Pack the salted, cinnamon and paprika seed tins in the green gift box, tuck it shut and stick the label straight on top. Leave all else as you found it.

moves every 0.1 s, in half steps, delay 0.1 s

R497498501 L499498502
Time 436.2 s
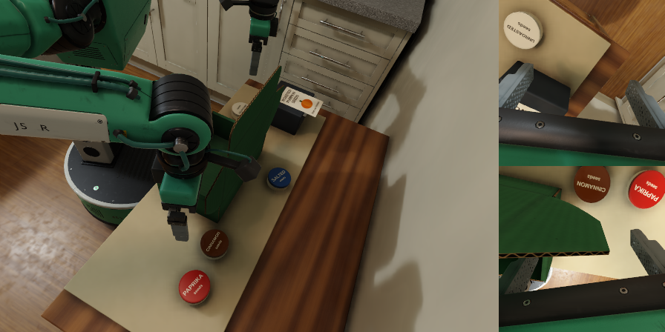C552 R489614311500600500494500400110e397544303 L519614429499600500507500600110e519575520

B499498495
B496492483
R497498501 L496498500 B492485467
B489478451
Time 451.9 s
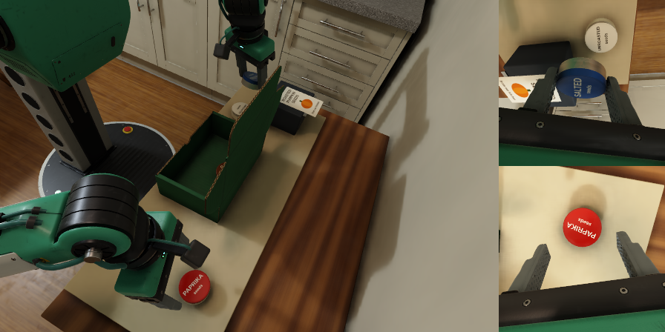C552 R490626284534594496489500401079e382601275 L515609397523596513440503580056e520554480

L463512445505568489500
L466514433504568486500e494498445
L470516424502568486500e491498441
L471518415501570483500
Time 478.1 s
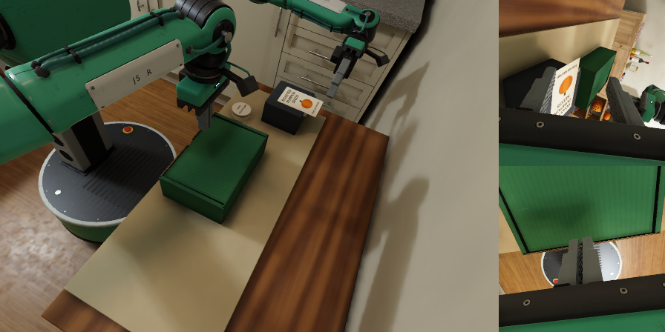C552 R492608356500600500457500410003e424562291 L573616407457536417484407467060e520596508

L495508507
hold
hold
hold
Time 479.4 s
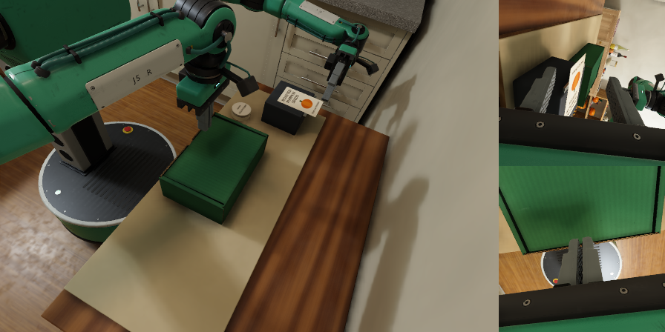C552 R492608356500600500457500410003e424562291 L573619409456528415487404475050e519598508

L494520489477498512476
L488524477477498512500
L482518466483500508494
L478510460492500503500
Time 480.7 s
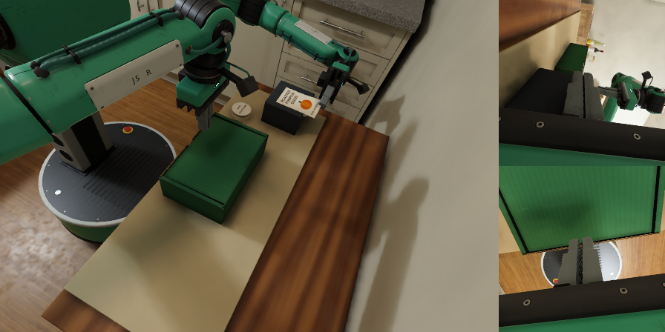C552 R492608355500600500457500410003e424562291 L568623399455511411496401490000e518608504

L498498504
hold
hold
L495472507
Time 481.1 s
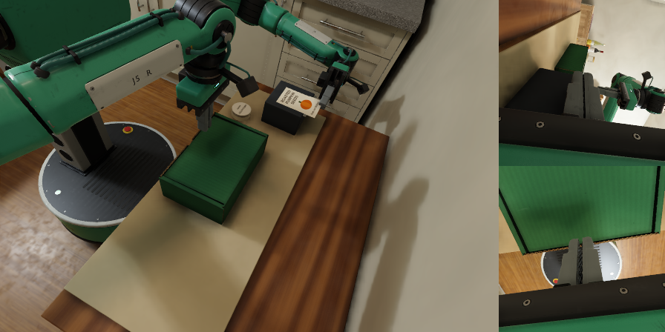C552 R492608355500600500457500410003e424562291 L568623399456511411496401490000e518608504

L488446508
L478430506
L467426496
L449440471501500498500e499474522
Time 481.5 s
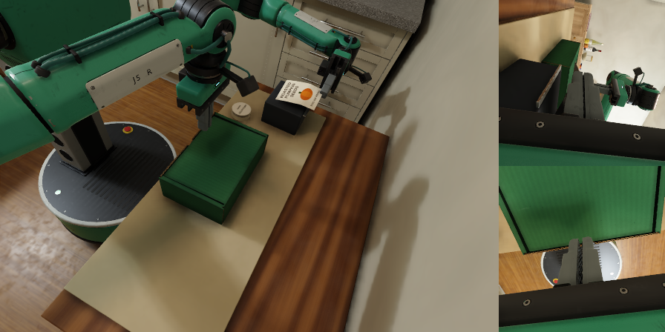C552 R492608356500600500457500410003e424562291 L564611399456511411496401490000e518603510

L432462446502500496500
L423478431504500495500
L420490428504500495500
L419496425504500495500
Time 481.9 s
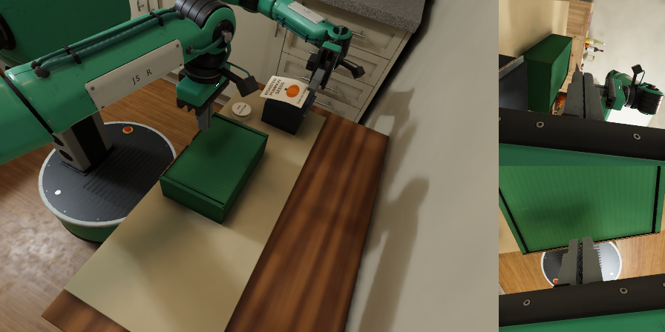C552 R492608355500600500457500410003e424562291 L549605386456514411493401488000e519600511

L421502426503498497500
L421504426503498497500
L420506428504500495500
L420506428504500495500e510490456
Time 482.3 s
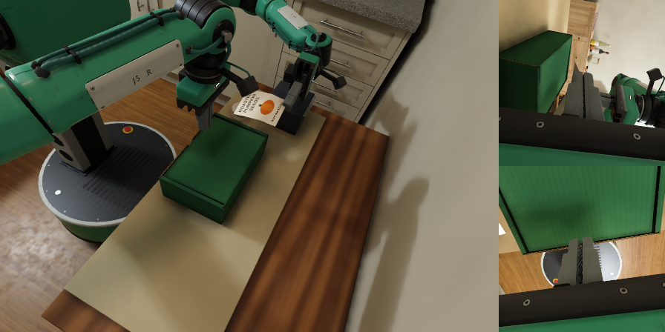C552 R492608355500600500457500410003e424562291 L532606370457518411490402485000e520600505

L421506426e510488452
L423506427502500496500
L427510433502500496500
L448520453498498490500
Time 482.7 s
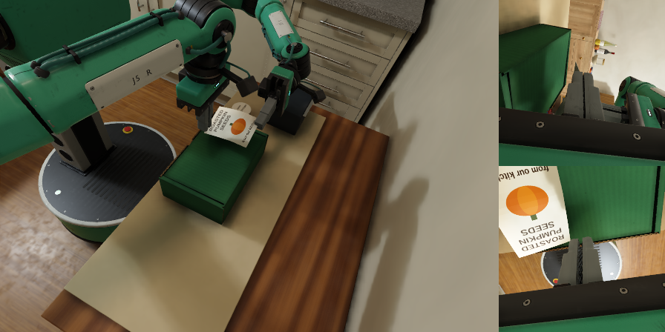C552 R492608355500600500457500410003e424562291 L516609354458520412488402483000e522597494

L477532479493498482500
L497540497490500478500
L505538504491500481500
L505522504494500489500
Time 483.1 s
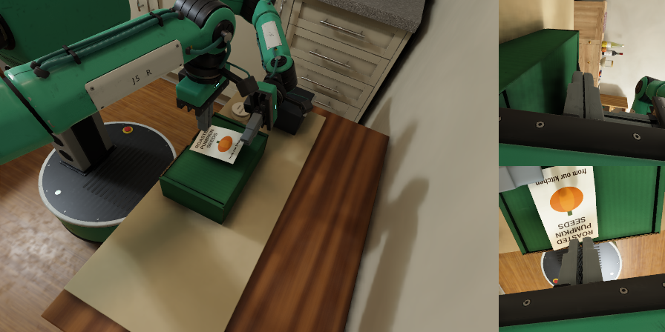C552 R492608355500600500457500410003e424562291 L514616352461521410475404489000e521603493

hold
hold
R497524512
R497548521
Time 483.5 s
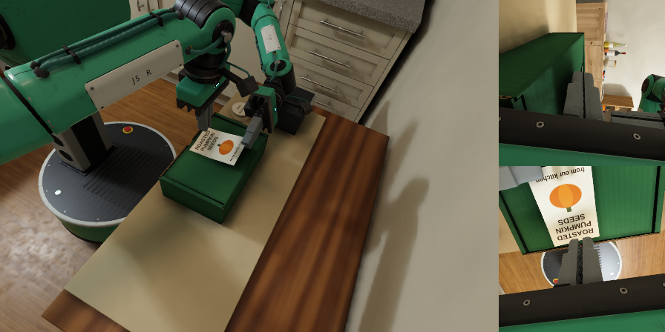C552 R492610356500600500457501410003e424563291 L514617352461520410473404490000e521604493

R496556518497498501500
R497546512
R498538505
R499530502
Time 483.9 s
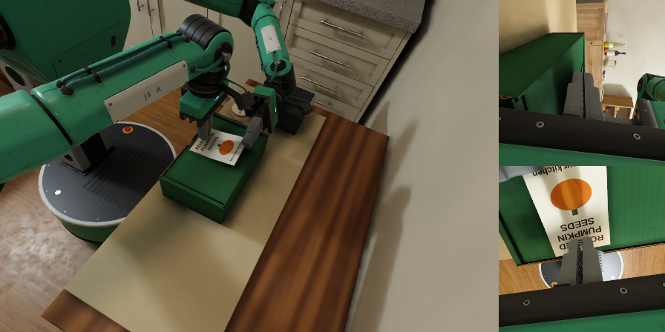C552 R492621359500600499458499409003e427568292 L514617352461520410473404490000e521604493

R497518501
hold
hold
hold
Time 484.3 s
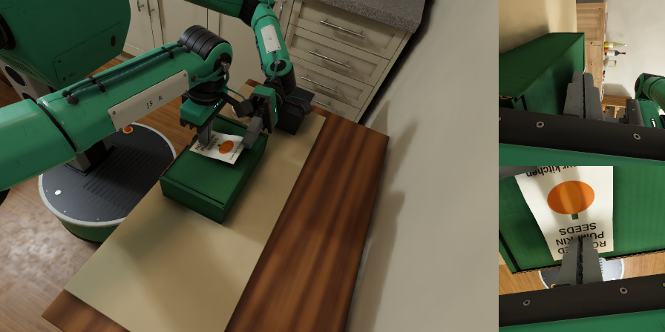C552 R492623359500600499458499409003e427569292 L514617352461520410473404490000e521604493

R500500500
R500506500
R497512501
R497512501
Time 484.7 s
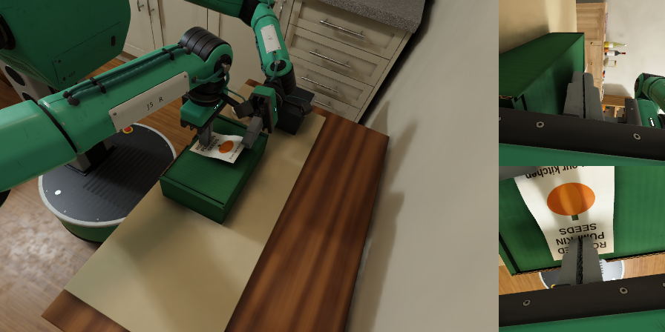C552 R492624359500600499458499409003e427570292 L514617352461520410473404490000e521604493

R497512501
hold
hold
L500498500500500500512
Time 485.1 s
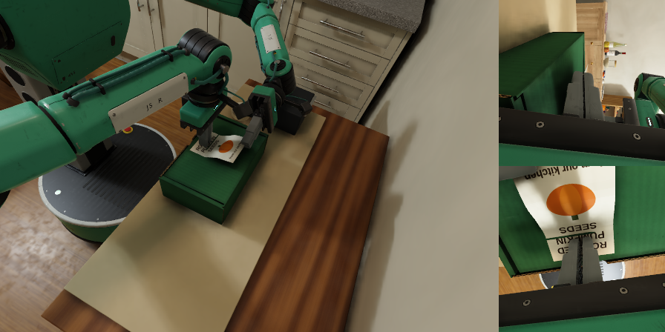C552 R492624359501600499458500409003e427570292 L514617352461520410473404490000e521604493

R497512501 L503496499
L508494497
L514494493
L525490487
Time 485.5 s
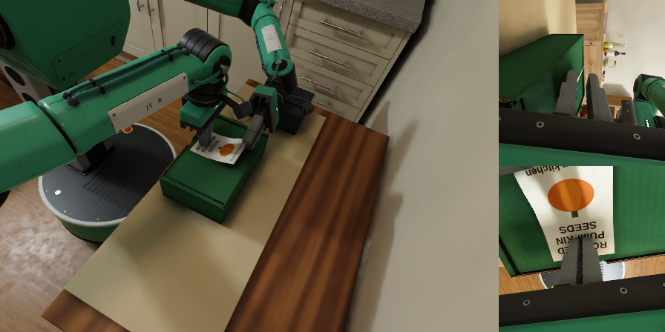C552 R492624359501600499458500409003e427570292 L516617351461520410473404490012e521604492

L531488483
L523492488
L508496497
hold
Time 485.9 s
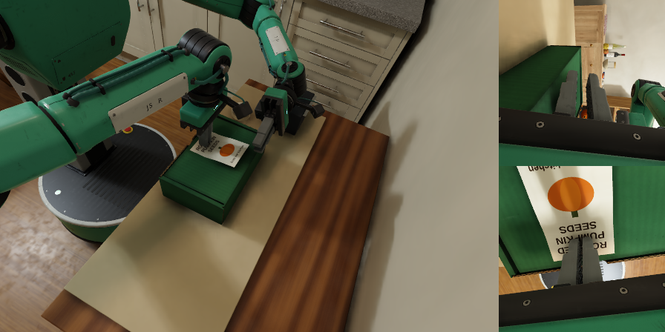C552 R492624359501600499458500409003e427570292 L521615349461520410473404490012e521604489

hold
R501500498500500500500 L510474526
R509490495 L523450556500500500513
R536486483 L535446581
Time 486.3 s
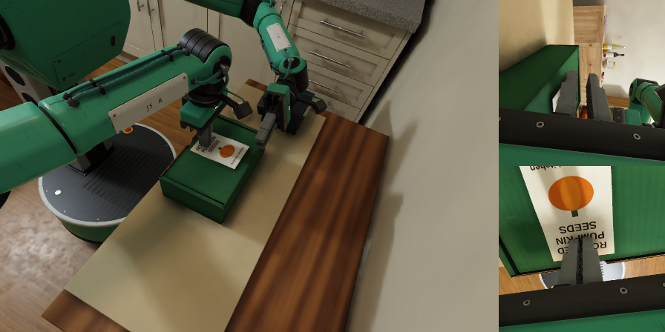C552 R494623358501600499458500409003e427570292 L524609356461520410473404490025e521601494

R554488476 L538458593500500500522
R541502481 L544466600
R514514493 L543472597500500500511
R499516497 L538476589
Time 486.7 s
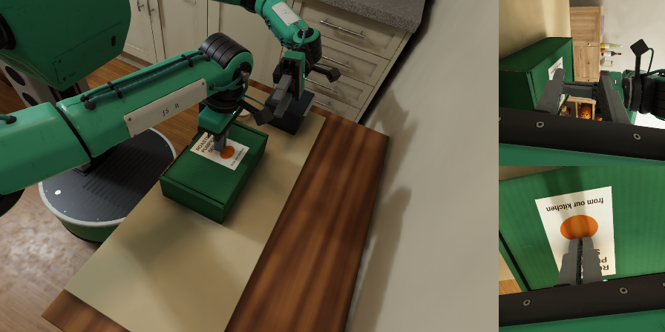C552 R501624355500600499458499409003e430571294 L533603375462520410473404490050e519598511

R496512498 L531478575
L519488546
L507498514500502500500
L499500497
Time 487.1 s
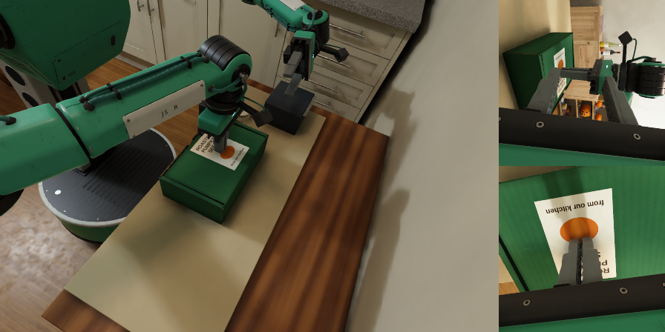C552 R501624355501600499458500409003e429571293 L537600386461520410473404490050e517597518

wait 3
L499500497
L500500496
hold
hold
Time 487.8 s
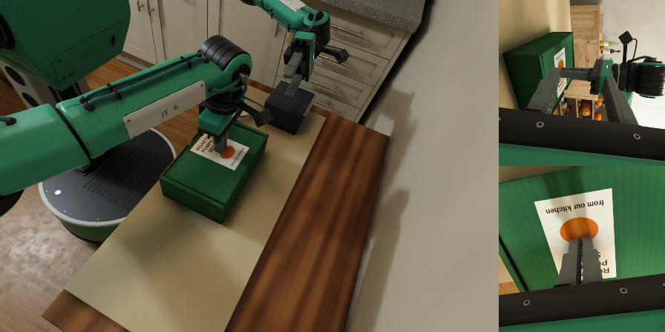C552 R501624355501600499458500409003e429571294 L537600385461520410473404490050e517597517

hold
R501500498500500500500
R509490495
R534486482e514490513
R550488476
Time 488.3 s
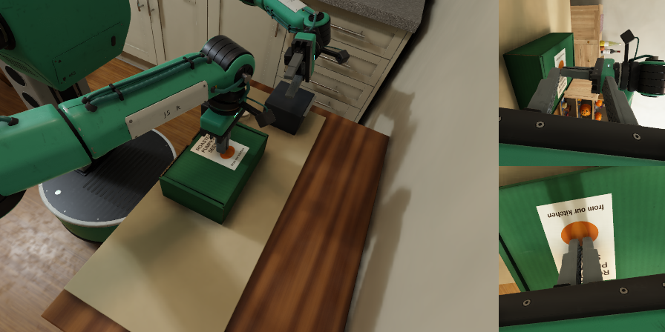C552 R506622352501600499458500409003e431570295 L537601385461520410473404490050e517597517

R536500483
R512512492
R499514497
R497512501
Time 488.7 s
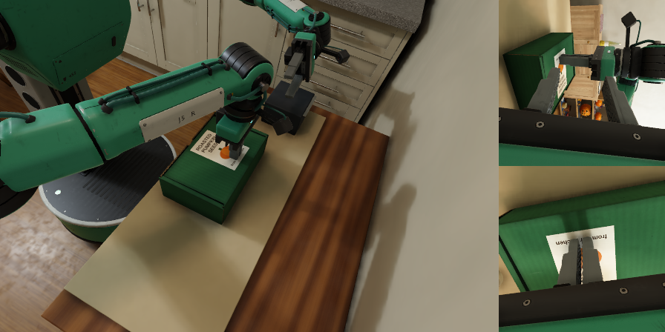C552 R510624351502600499458500409003e433571296 L537600385461520410473404490050e517597517

hold
hold
R479486497500500500504 L498500499
R461462494502500501520
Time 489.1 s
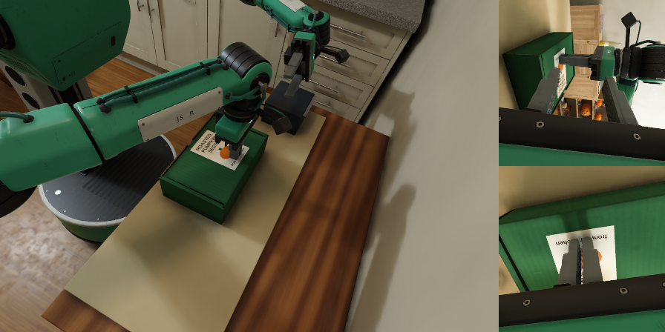C552 R508623351502600499458500409005e432570295 L538601385461520410473404490050e517597517

R443440490
R435434489500500500521e458468475
R429436487e454468475
R429442487499500502516e452474475 Le502496496
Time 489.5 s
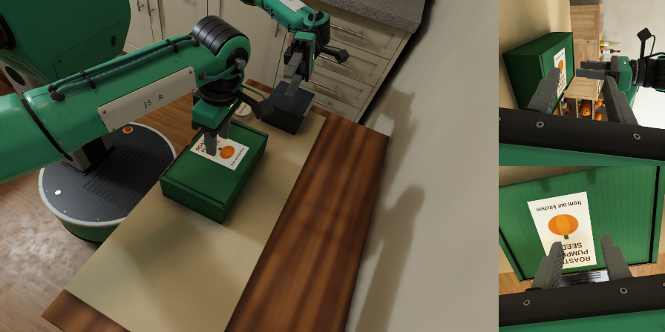C552 R494609348502600499458500409055e422564290 L537601385461520410473404490050e517597517

R437450490e459480480
R447456492
R469474495
R489490500
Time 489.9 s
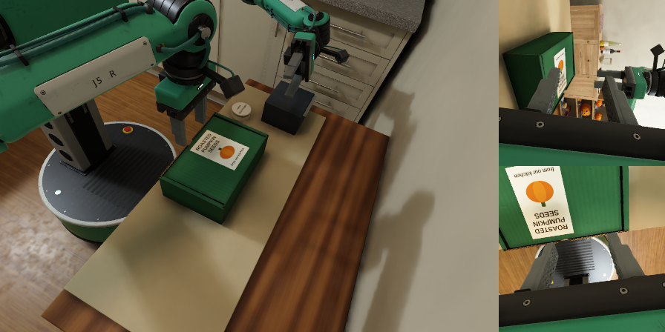C552 R485602346502600499458500409060e414560286 L537600385461520410473404490050e517597518

hold
hold
hold
hold
R496500498
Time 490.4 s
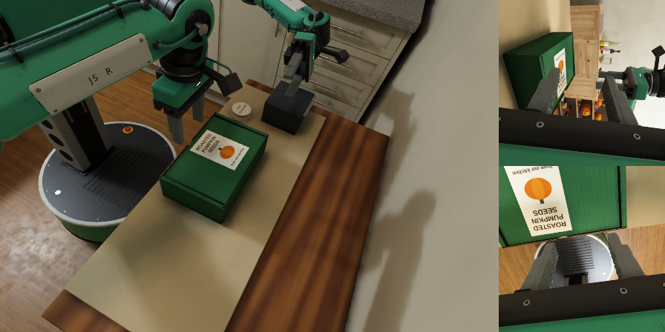C552 R485602346501600499458499409060e415560286 L537600385461520410473404490050e517597517

hold
hold
hold
hold
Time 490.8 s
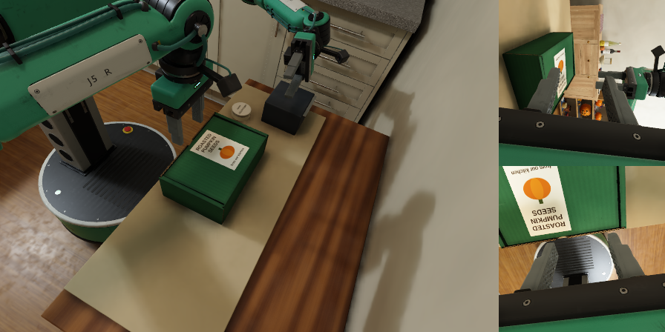C552 R485602346501600499458499409060e414561286 L537601385461520410473404490050e517597517

hold
hold
hold
hold
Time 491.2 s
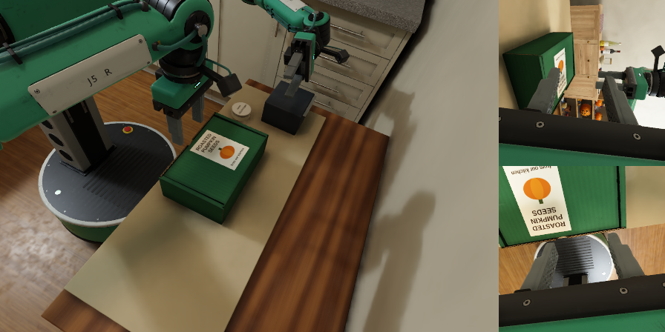C552 R485602346501600499458499409060e414561286 L537601385461520410473404490050e517597517

hold
hold
hold
hold
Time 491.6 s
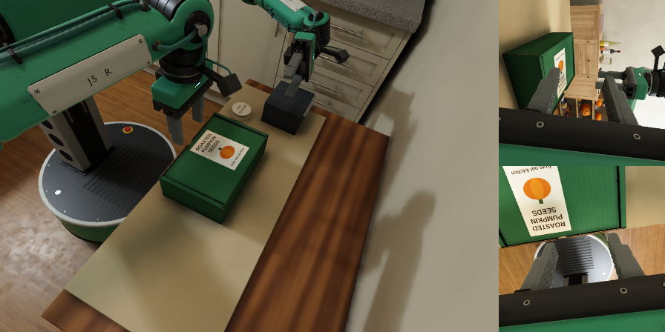C552 R485602346501600499458499409060e414561286 L537601385461520410473404490050e517597517

done
